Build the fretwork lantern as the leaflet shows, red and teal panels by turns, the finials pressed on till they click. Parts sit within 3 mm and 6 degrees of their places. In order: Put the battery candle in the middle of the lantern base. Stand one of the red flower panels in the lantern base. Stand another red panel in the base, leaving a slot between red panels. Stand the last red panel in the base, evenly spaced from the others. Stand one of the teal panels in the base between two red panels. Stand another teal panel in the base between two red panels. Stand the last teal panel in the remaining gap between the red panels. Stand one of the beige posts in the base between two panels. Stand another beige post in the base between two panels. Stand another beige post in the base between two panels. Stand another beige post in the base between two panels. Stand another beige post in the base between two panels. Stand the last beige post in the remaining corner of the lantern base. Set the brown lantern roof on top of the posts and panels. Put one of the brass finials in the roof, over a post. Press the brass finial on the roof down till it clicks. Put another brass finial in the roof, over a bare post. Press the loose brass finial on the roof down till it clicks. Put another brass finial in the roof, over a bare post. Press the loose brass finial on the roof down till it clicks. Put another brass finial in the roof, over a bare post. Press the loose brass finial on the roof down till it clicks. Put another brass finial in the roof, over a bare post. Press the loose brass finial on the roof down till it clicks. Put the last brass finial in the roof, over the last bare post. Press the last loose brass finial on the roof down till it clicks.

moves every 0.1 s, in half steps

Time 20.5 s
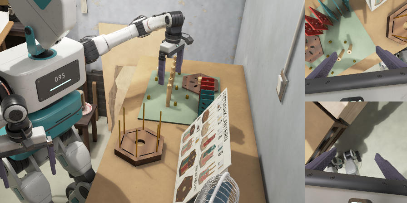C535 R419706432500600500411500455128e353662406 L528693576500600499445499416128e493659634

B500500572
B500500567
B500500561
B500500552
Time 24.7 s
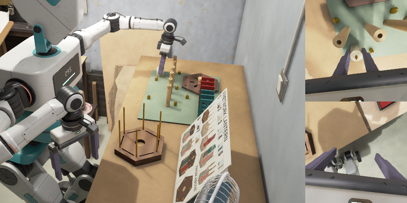C535 R450706445500600500429500430128e395662400 L522731655486599502485500401038e457667662

L500500500500500500490
L500500500500500500490
L500500500500500500490
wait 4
L500474500
L499448496
L495440465
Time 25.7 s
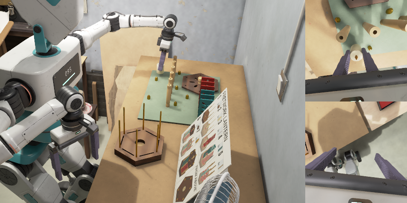C535 R450706445500600500429500430128e395662400 L522724654487599502485500401038e457666662

L491446431e509484495
L488454408e512482491
L487464398
L486470396
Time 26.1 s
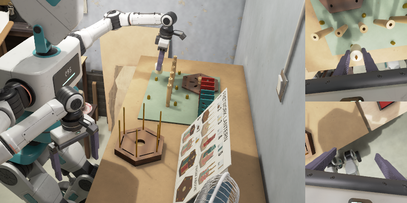C535 R450706445500600500429500430128e395662400 L519714633487599503485501401038e459663661

L486470396
L485470394
L485470394
L485470394498498501500
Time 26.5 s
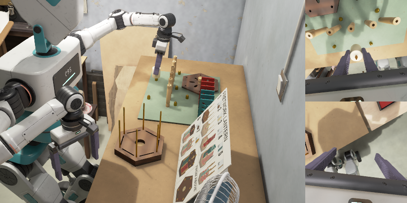C535 R450706445500600500429500430128e395662400 L515708611487599503485501401038e466660656

L486470396e542474465
L486468396
L488468395
L488470395
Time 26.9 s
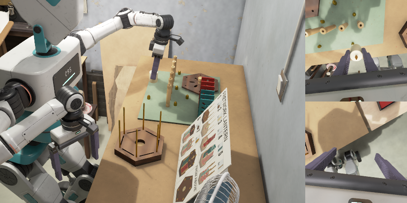C535 R450706445500600500429500430128e395662400 L511701588487599503485501401038e476654646

L486470396
L486470396e542468437
L486470396e534454433
L486470396e529450429
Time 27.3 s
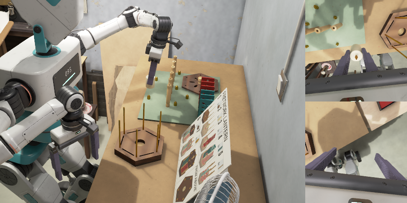C535 R450706445500600500429500430128e395662400 L507694565486599503485501401038e485647632

L486470396e526456424
L486470396
L486470396
L485474394
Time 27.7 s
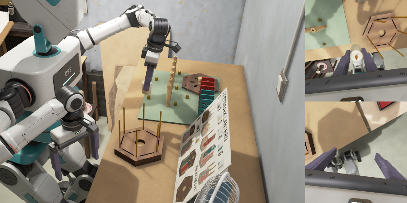C535 R450706445500600500429500430128e395662400 L504688543486599503485501401038e491639613

L485480394
L487488394497498499500e506482410
L485494394e501484408
L487500404e497492413
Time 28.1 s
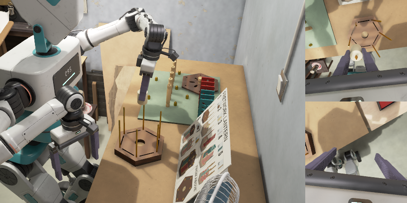C535 R450706445500600500429500430128e395662400 L500685520486599502486500401038e492635592

L490504418e495498425
L494508445
L496510467
hold
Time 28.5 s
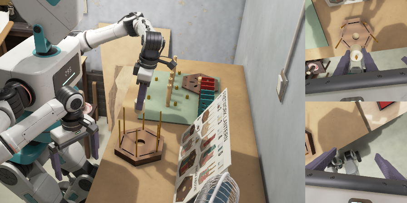C535 R450706445500600500429500430128e395662400 L498687509487599502486500401038e491635580

L501502497
L500500500
hold
L500502500
L504512499
L506526500503500501500
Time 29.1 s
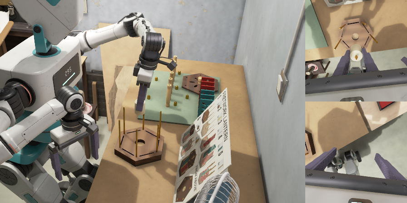C535 R450706445500600500429500430128e395662400 L498688508487599502486500401038e491636579

L504552500
L502580499
L500598500e517540511
L500602500e515540511
